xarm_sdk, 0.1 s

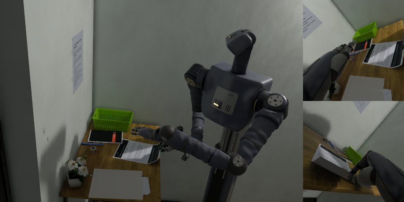R 200 -293 873, 20 -63 -75, 29 -69 66, 0, tips 15 38 126, 17 51 126, 6 43 69, -10 41 61, -21 40 55. L 429 -199 1053, -4 -25 -97, 13 96 -26, 30, tips 55 -104 74, 27 -143 97, 5 -153 102, -17 -145 97, -39 -121 88. Camera 1278 584 1853, -66 -61 -43, -71 69 11
right.set_servo_cartesian([200.2, -292.7, 872.7, 138.5, 2.5, 20.3])
right.set_gripper_position(0)
right.move_thumb(14.9, 38.1, 125.7)
right.move_index(16.6, 51.5, 125.5)
right.move_middle(6.3, 43.5, 68.7)
right.move_ring(-9.7, 41.1, 61.0)
right.move_little(-21.3, 39.6, 55.4)
left.set_servo_cartesian([428.6, -198.9, 1052.9, -165.2, 0.0, 172.1])
left.set_gripper_position(264)
left.move_thumb(55.5, -103.6, 74.1)
left.move_index(27.0, -143.5, 96.9)
left.move_middle(4.7, -153.5, 101.8)
left.move_ring(-17.5, -144.9, 97.0)
left.move_little(-39.2, -121.0, 87.8)

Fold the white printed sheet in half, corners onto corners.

right.set_servo_cartesian([211.0, -308.4, 902.1, 147.2, 4.9, 20.8])
right.move_thumb(15.3, 48.8, 122.6)
right.move_index(18.1, 45.5, 123.4)
right.move_middle(6.3, 43.5, 69.2)
right.move_ring(-9.8, 41.3, 60.8)
right.move_little(-20.6, 39.5, 56.0)
left.set_servo_cartesian([428.7, -199.1, 1052.8, -165.2, 0.0, 172.1])
left.set_gripper_position(265)
left.move_thumb(55.6, -103.8, 74.3)
left.move_index(27.1, -143.4, 97.0)
left.move_middle(4.8, -153.5, 101.8)
left.move_ring(-17.6, -144.9, 97.0)
left.move_little(-40.2, -123.0, 84.8)
